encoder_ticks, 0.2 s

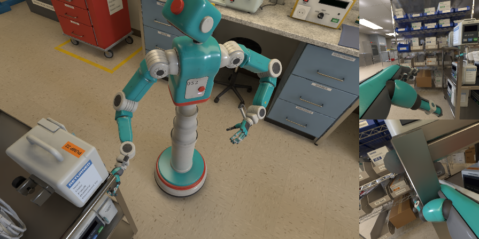R joints -2 41 -3 83 128 30 2, 387 -382 824, 97 10 -24, 10 -99 1, 0, tips 12 37 75, 14 39 80, 3 28 82, -8 34 79, -19 42 72. L joints 5 70 -45 112 6 25 90, 260 106 843, -4 -86 -51, -90 25 -36, 63, tips 10 8 81, 14 -69 82, 3 -70 83, -8 -70 80, -19 -69 68. Torso joints 330. Camera 703 -271 1563, -61 20 -77, 27 96 4
2028,2517,2011,2996,3500,2384,2074,0,12,37,75,14,39,80,3,28,82,-8,34,79,-19,42,72,2104,2847,1534,3328,2117,2327,3068,63,10,8,81,14,-69,82,3,-70,83,-8,-70,80,-19,-69,68,330

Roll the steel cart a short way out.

2030,2530,2000,3004,3533,2387,2053,0,17,61,52,13,29,75,6,14,72,-8,31,78,-18,40,71,2103,2847,1535,3326,2118,2328,3068,63,10,8,81,14,-69,82,3,-70,83,-8,-70,80,-19,-69,68,330
